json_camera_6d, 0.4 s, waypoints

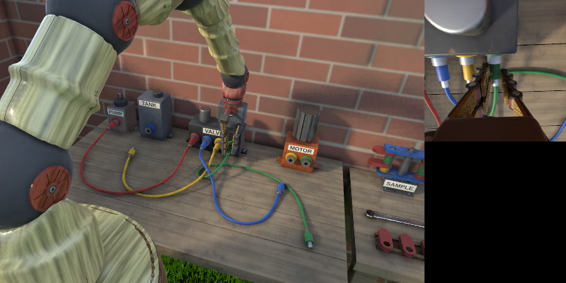R 60 24 1131, -3 82 57, 96 19 -23, 18. Base. Camera 693, 4 -84 -54
{"arm": {"position": [0.060, 0.024, 1.131], "rotation": [0.295, -0.543, 0.786, 0.955, 0.191, -0.227], "gripper": 0.018}, "base": [0.000, 0.000, 0.000]}

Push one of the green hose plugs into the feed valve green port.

{"arm": {"position": [0.059, 0.024, 1.127], "rotation": [0.295, -0.542, 0.787, 0.955, 0.191, -0.226], "gripper": 0.036}, "base": [0.000, 0.000, 0.000]}
